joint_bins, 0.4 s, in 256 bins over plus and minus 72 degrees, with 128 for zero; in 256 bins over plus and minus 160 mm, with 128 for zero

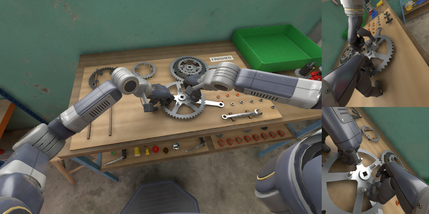R joints 61 85 -105 108 54 -49 44, 494 -205 20, 0 -3 -100, 96 29 -1, 17, tips 18 24 107, 17 69 108, 7 44 74, -10 41 65, -22 39 59. L joints 19 54 -73 88 61 -65 -13, 460 -69 5, 0 -3 -100, -33 94 -3, 22, tips 17 -20 106, 17 -70 108, 6 -44 74, -10 -41 66, -21 -39 59. Torso joints 512. Base. Camera 104 -12 541, 55 -8 -83, -15 -99 0

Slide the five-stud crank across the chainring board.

128 132 132 129 133 125 127 45 128 128 128 128 128 128 128 128 129 128 128 128 129 128 129 127 132 131 131 130 123 132 49 128 125 128 128 128 128 128 128 128 128 128 128 128 128 128 128 128 128 128
